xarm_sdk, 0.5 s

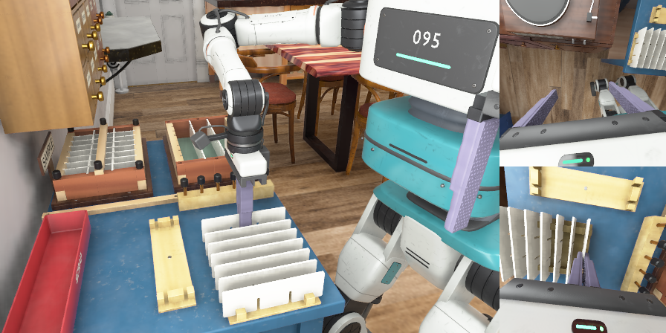R 365 -174 790, 0 0 -100, -23 -97 0, 3. L 330 290 1029, 0 0 -100, 0 -100 0, 128. Base. Camera 676 406 1263, -43 -77 -47, -87 49 0
right.set_servo_cartesian([365.3, -173.8, 789.8, -179.7, -0.1, -13.1])
right.set_gripper_position(21)
left.set_servo_cartesian([330.4, 289.8, 1029.1, -180.0, 0.0, 0.0])
left.set_gripper_position(850)
base.move(0.0, 0.0, 0.0)

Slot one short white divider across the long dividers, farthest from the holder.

right.set_servo_cartesian([355.5, -213.3, 870.2, -179.8, -0.1, -13.1])
right.set_gripper_position(3)
left.set_servo_cartesian([330.2, 289.9, 1029.2, -180.0, 0.0, 0.0])
base.move(-0.1, 0.0, 0.0)
